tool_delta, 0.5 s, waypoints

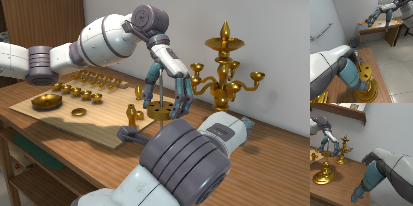R 95 386 566, 3 86 52, 65 -41 64, 119, tips 21 -14 152, 30 130 154, 6 130 155. L 8 431 893, -26 92 -30, -81 -4 58, 72, tips 21 -11 153, 34 -103 155, 9 -104 154. Base. Camera 664, -1 42 91, 100 3 0

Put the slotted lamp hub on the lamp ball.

R500500500t500500500i500500500 L476498556499500500485t501485499i499507500m500507499 B500500500
